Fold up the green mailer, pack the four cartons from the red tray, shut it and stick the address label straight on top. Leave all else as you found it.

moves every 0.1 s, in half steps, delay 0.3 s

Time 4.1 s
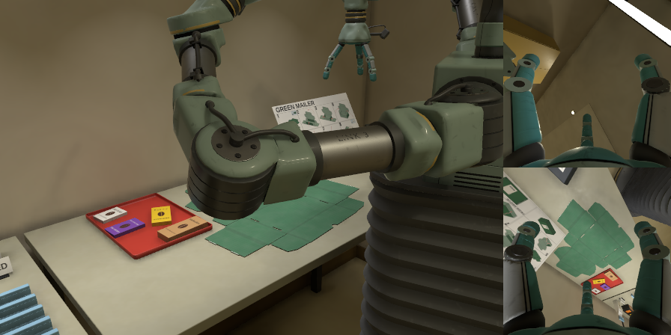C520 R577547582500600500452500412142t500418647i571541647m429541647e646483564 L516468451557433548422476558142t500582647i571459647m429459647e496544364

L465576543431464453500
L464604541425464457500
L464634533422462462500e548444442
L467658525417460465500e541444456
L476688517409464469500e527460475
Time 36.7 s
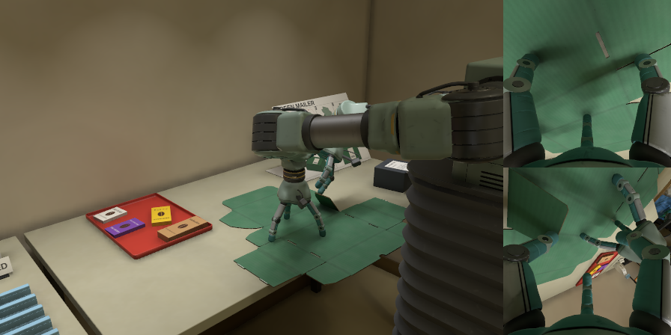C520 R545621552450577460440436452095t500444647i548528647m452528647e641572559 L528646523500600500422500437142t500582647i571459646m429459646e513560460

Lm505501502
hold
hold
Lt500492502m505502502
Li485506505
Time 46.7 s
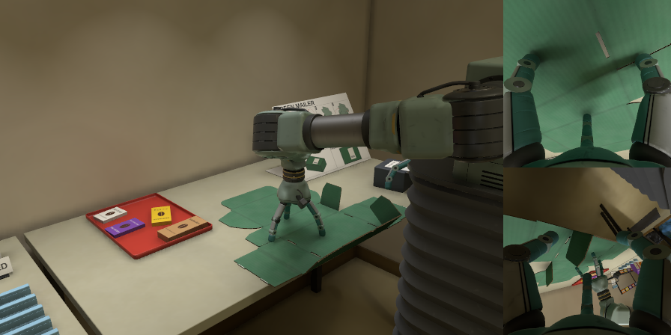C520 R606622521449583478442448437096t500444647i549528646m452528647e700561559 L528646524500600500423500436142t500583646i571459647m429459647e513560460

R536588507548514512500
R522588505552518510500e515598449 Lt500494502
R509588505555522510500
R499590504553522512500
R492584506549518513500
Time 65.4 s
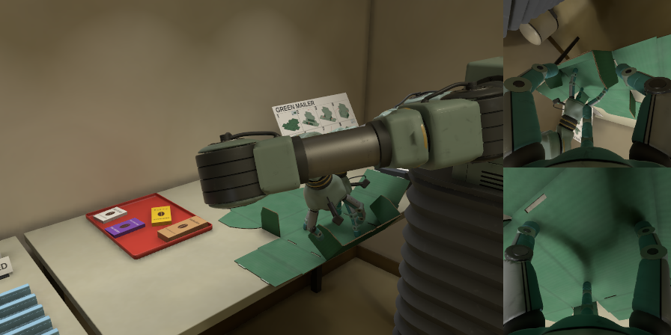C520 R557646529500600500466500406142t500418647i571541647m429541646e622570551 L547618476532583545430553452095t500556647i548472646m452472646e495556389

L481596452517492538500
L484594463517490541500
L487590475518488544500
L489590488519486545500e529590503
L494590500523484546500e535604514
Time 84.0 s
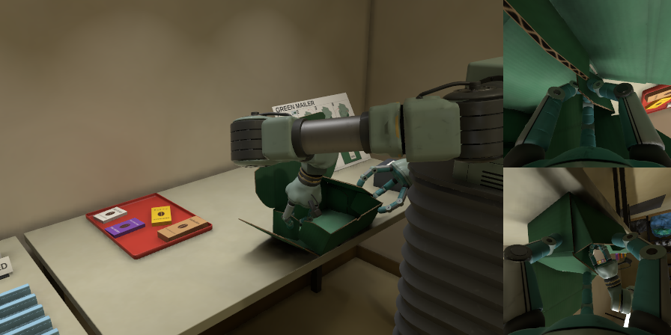C520 R583627530419556486482452414085t500450646i543525646m455526647e699583551 L526637512476594524428500431000t500508645i501495645m492498645e502559443

Rm505500500
hold
Rt500503500i497498500m502500500
R496502502500504497500t500511500i491495500m500500499
R492502506498506496500t500506500i493496500m507495499
R489500509500508494500i495497499m508494499
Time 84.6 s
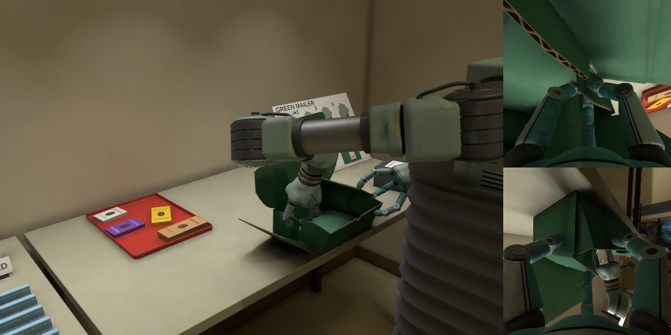C520 R582628530415553496479461410084t500450646i543525646m456526647e700591547 L526637512476594524428500431000t500508645i501495645m492498645e502559443

R488498511498508493500t500505499i494496499m512492499
R490498512498510493500t500505499i494496499
R488498514497510492500
R490498512498510490500
R490498512498510490500
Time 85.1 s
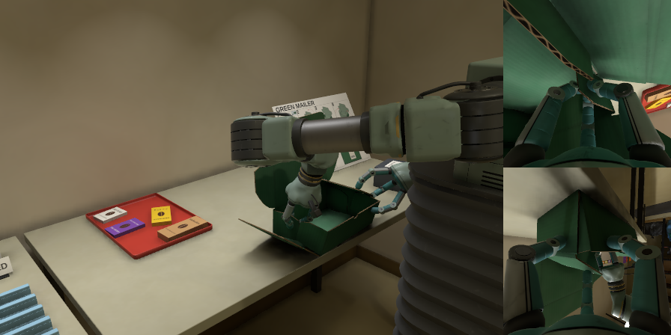C520 R581628532416555500474460412070t500457646i535521646m461523646e699592546 L526637512476594524428500431000t500508645i501495645m492498645e502559443

R489500509499508492500m503498500
R491500508499508492500
R492500506501506493500
hold
hold
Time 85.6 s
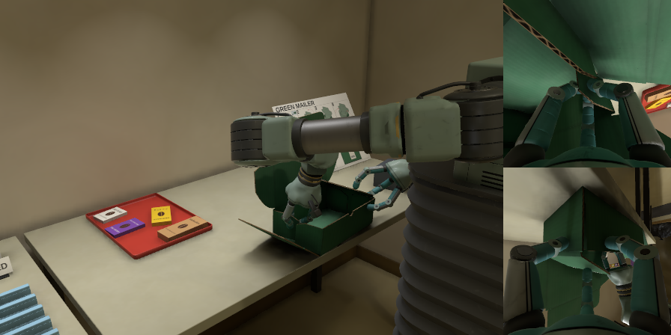C520 R580628534419559504467460415063t500460646i534519646m465520645e695593547 L526637512476594524428500431000t500508645i501495645m492498645e502559443

hold
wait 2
R497506497499506483500
R492508493496510468500
R492510491494514455500
R489512491495514451500
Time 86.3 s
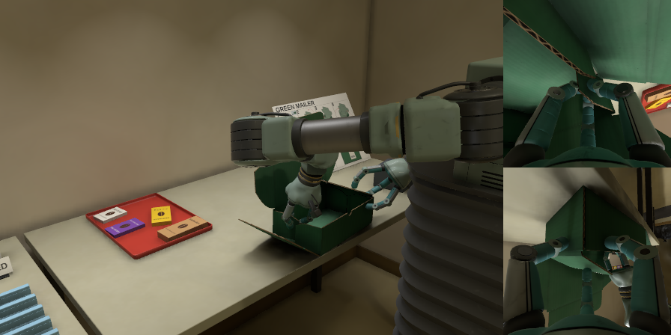C520 R579627535421561505464461415063t500461646i534519646m465520646e694593548 L526637512476594524428500431000t500508645i501495645m492498645e502559443

R491514492495516448500
R492516493497516445500
R495516496500514445500
R495518496506512447500
R498522496509508450500
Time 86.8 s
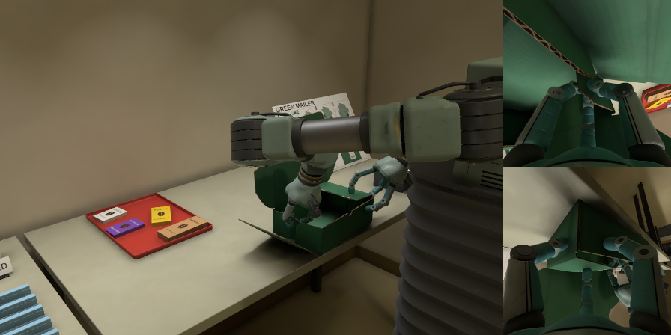C520 R579630533441580509447470420061t500460646i532518645m466520645e678592553 L526637512476594524428500431000t500508645i501495645m492498645e502559443

R500522497512504455500
R504520498516492469500
R508516499519480484500
R513514500516470493500
R510510501510476495500
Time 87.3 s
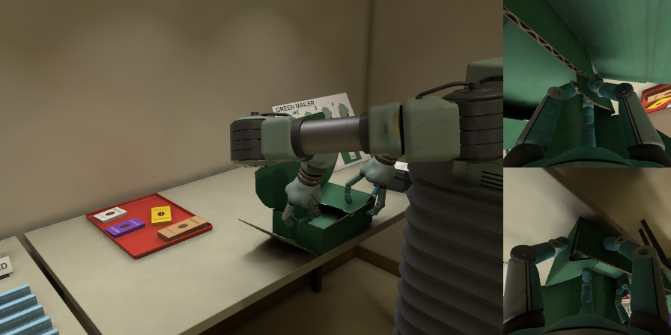C520 R579634533474595516435495425061t500461646i531518645m465520645e655585557 L526637512476594524428500431000t500508645i501495645m492498645e502559443

R507506501
hold
hold
R500498500500500500500 L500498500500500500500
hold
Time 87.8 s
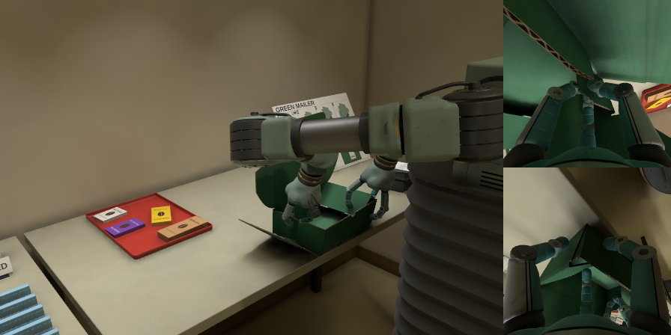C520 R580636533478595522446507416062t500461646i531518645m463521646e652585556 L526637512476594524428500431000t500508645i501495645m492498645e502559443

R500498500 L500500500
Li477518478
hold
hold
hold
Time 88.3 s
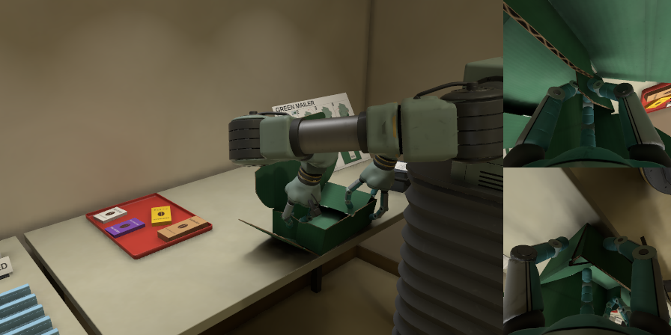C520 R580636533477595522447507416061t500461646i531518645m465520646e653585556 L526636512476594524428499431000t500508645i501494645m492497645e502558443

L501506498
R504504498500494497500 L502516494498500496500
R508508499502488494500 L503528490497500495500
R511510499504480493500 L503528490
R511512502507474492500
R511512502507472492500 L504528493
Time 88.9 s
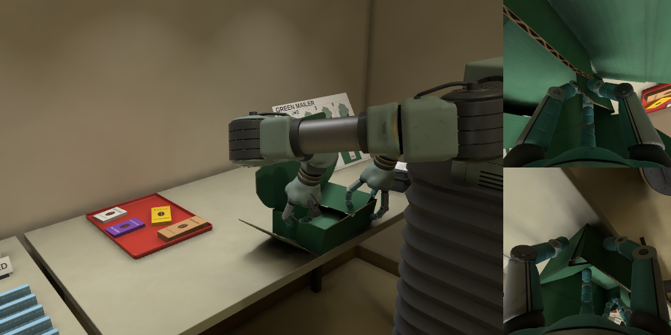C520 R580636533478595522447507415062t500461646i531518645m464520646e653585557 L526637512476594525428500431000t500508645i501494645m492497645e502559443

R511512502507474492500
R513510500504482493500
R513508500502488494500
R513506500
R513506500
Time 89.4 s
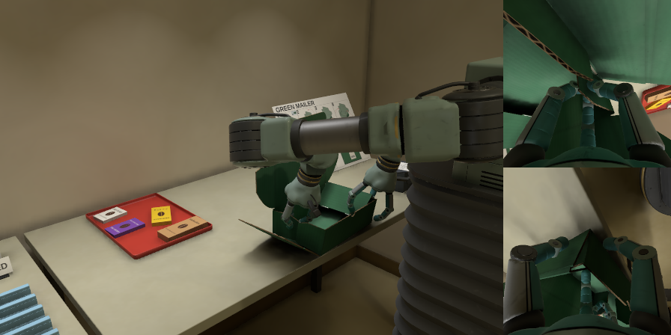C520 R582638533477595522463513408064t500461646i531518645m460521646e655585557 L526637512477594525428500431000t500508645i501495645m492497645e502559443

R511506499
hold
R508504499
hold
hold
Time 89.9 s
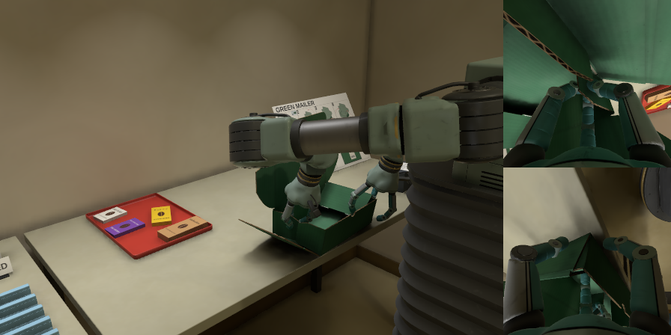C520 R584638533477595522468515406068t500461646i531518645m455522646e656585557 L526637512477594525428500431000t500508645i501495644m492497645e502559443

Rm513496499
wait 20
R495496503492508503500 L504524493
R486488504485516508500t500498501i503502501m511497500
R478480507478520513500t500495501i507504501m507499500
R475476508477522515500t500494501i508505501m501499500
R472474508477522515500t500495500
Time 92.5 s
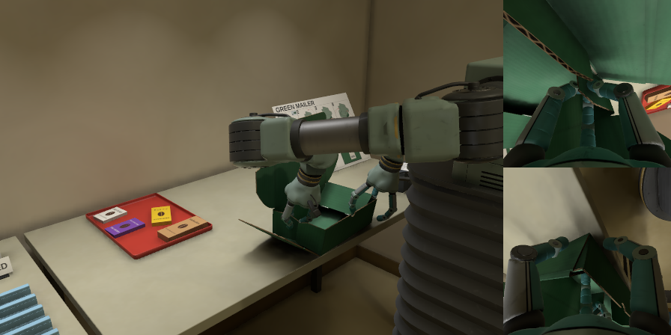C520 R583638533477595521466512407067t500461646i531518645m457523646e657585557 L526637512477594525428500431000t500508645i501495645m492497645e502559443

R469474505477522515500
R469474505477522515500t500499500m499501500
R472476505477520515500
R480484504484514510500
hold
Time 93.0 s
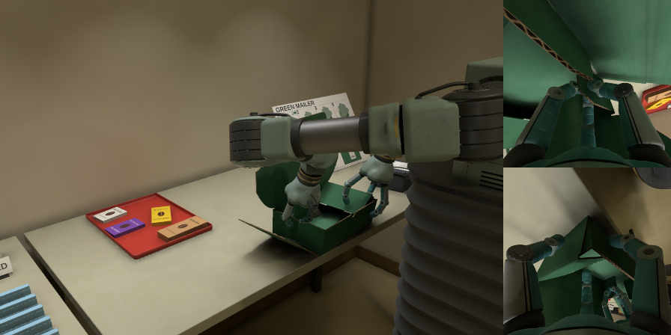C520 R578634534470595510453494412075t500454646i539522647m460523646e659584558 L526637512477594524428500431000t500508645i501495644m492497645e502559443

R496496499
Ri497501500
hold
Ri496501500
hold
R500498497500502500500t500504500i498501500m504498500
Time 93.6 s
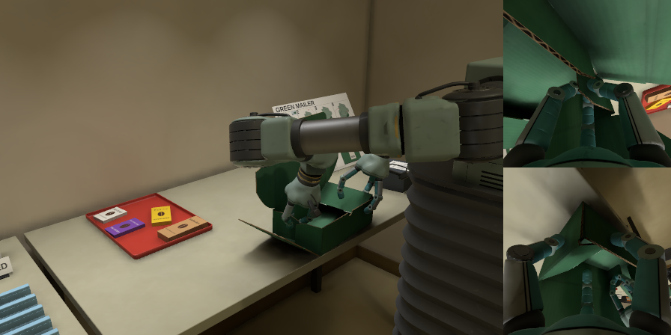C520 R575631535465594503446482418078t500454647i542523647m460523646e660584558 L526637512477594524428500431000t500508645i501495645m492497645e502559443

R502498486500506500500t500512500i499501500m510494500
R507500474500510500500t500499500i500501500m510494500
R508500472t500498500m510494500
R508500481m510494500
R509500492m510494500
R511500496500502500500t500501500m510494500
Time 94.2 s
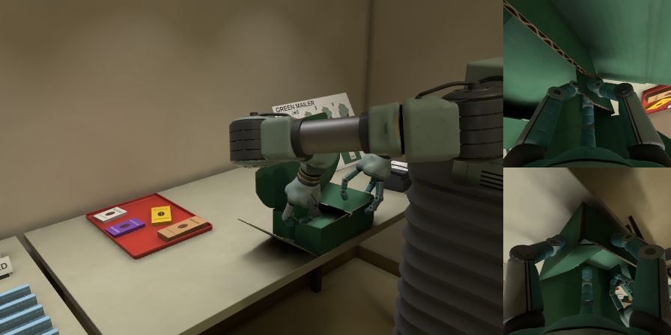C520 R575631533465593504443482420071t500454647i542524647m469518647e660584558 L526637512477594524428500431000t500508645i501495645m492497645e502559443

R511502496502508501500m511494500
R514504493505514504500m511494500
R515508492506518505500t500507499i492495499m507496496
R518510492507518504500
R512512495509514492500
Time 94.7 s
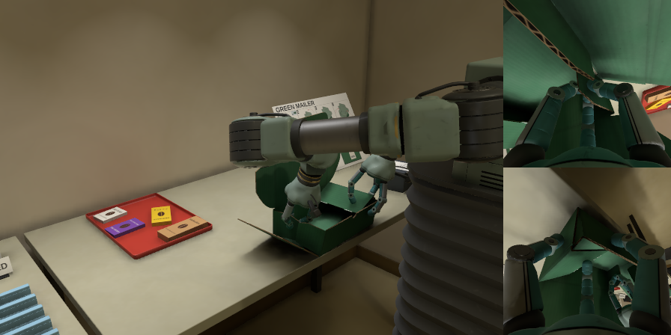C520 R577631531464593506440482422063t500453647i542524647m481512648e661585557 L526637512477594524428500431000t500508645i501495645m492497645e502559443

R507516495510510477500
R504520495510506467500e428486498
R504524495510502464500
R508528497512490474500
R514532499514480483500 L504524493
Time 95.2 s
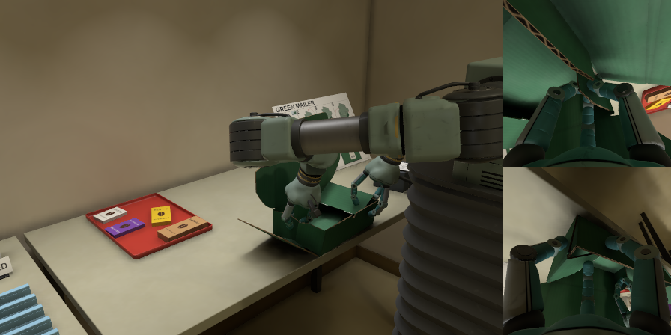C520 R579632530468594516432489427054t500459646i534519646m480514646e659586557 L526637512477594525428500431000t500508645i501495645m492497645e502559443

R520534501513470488500
R521536503510464485500
R523536507509464484500
R522536508506466484500
R522534508506472484500
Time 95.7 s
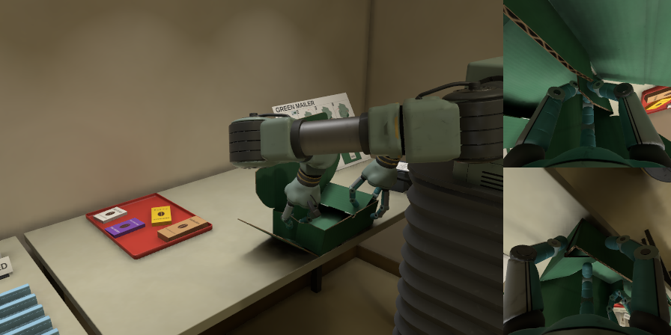C520 R580633530476594523439504421056t500458646i534519646m477514645e650584557 L526637512477594525428500431000t500508645i501495645m492497645e502559443

R523534507503476484500
R523532507503484484500
R523532507
R522530508500498487500
R519528508
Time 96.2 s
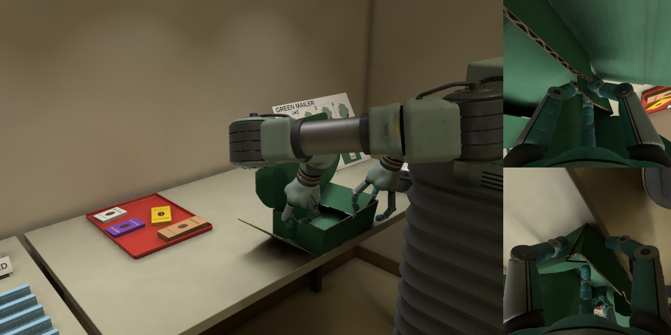C520 R582635529474594524462513408061t500459646i534519646m468515647e653584557 L526637512477594525428501431000t500508645i501495645m492497645e502559443

R516528509498502487500
hold
hold
R502500501500500500500 L502500501500500500500
hold
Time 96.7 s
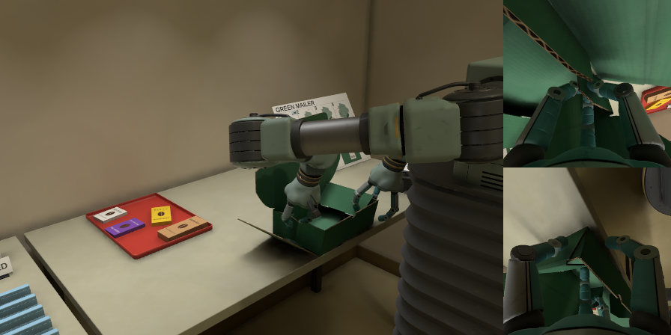C520 R583635530474594524465514407064t500459646i534519646m464516648e655585557 L526637512477594525428501431000t500508645i501495645m492497645e502559443

hold
Rm518493495
L498502499
hold
R511514502498502490500 L501510496498498499500
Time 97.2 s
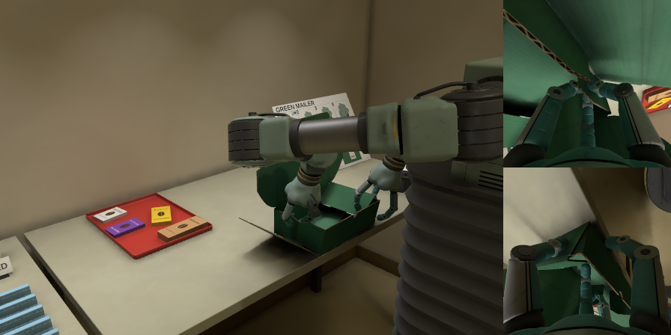C520 R583635530472593524465513407059t500459646i534519646m471514648e656585557 L526637512477594525428501431000t500508645i502495645m492497645e502559443

R517528504497502482500 L502522491496498499500
R520532504497502482500 L502526491
R520530504497502485500 L502524491496498499500
hold
L504524495495498496500
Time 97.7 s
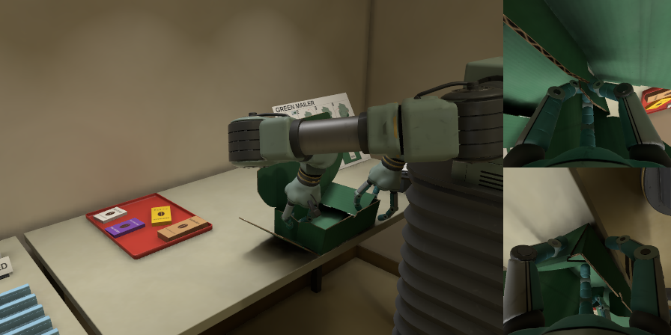C520 R583635530475594523466514407059t500459646i534519646m470513647e655584557 L526637512477594525428500431000t500508645i502495645m492497645e502559443

hold
hold
hold
hold
R500500503500500500500 L500500503500500500500
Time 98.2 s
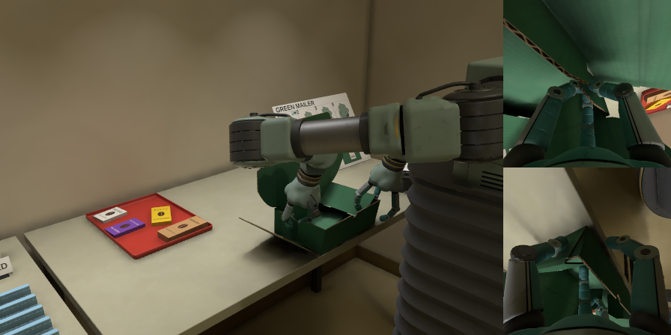C520 R584636529476594523466514407061t500459646i534519646m466512647e655584557 L526637512477594524428500430000t500508645i502495645m492497645e502559443

hold
hold
Lm526514479
L500502497
hold
R507504498
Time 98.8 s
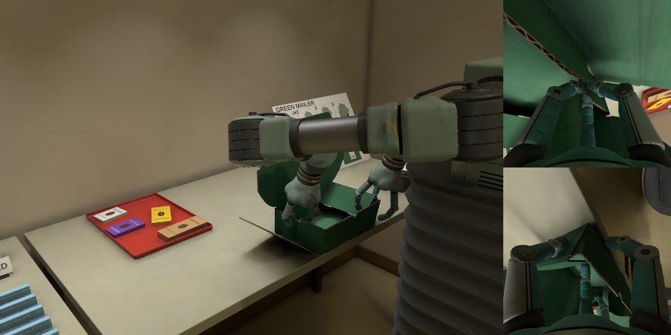C520 R583635530474594523466513407058t500459646i534519646m472513648e655584557 L526637512477594524428500431000t500508645i502495645m492497645e502559443

hold
R510510498500502494500 L501508496
R516522500498502490500 L502518491497498497500
R519530503498504487500 L503524490
R519528503498504487500 L503524490
R515526505
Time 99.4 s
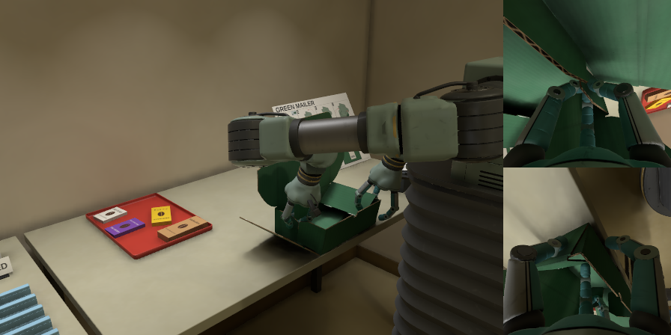C520 R583635530475594523466514407058t500459646i534519646m472512648e655584557 L526637512477594525428500431000t500508645i502495645m492496645e502559443

hold
hold
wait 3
R502500501500500500500 L502500501500500500500
hold
R502500501 L502500501
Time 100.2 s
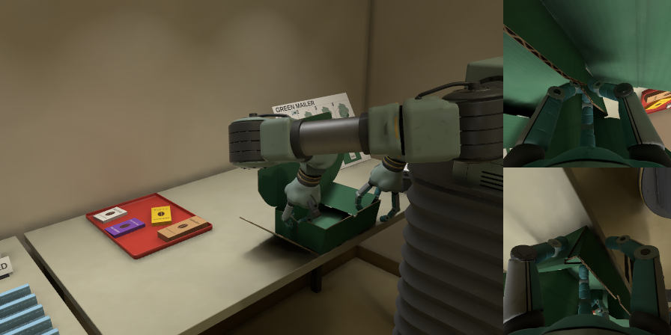C520 R584636529477594523465514407060t500459646i534519646m468511647e655584557 L526637512477594525428501431000t500508645i502495645m492496645e502559442

hold
hold
hold
hold
R510516501499502492500 L501514496496498499500
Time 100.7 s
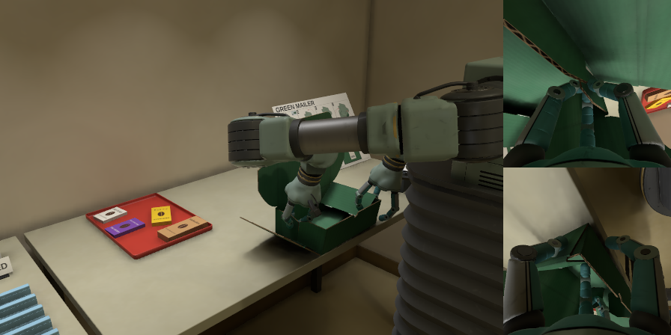C520 R584635530475594523465514407057t500459646i534519646m473512647e655584557 L526636512477594525428501431000t500508645i502495645m493496645e502559442

R515526505498502487500 L504524493
R515526505 L502524491496498499500
hold
R512524505
hold
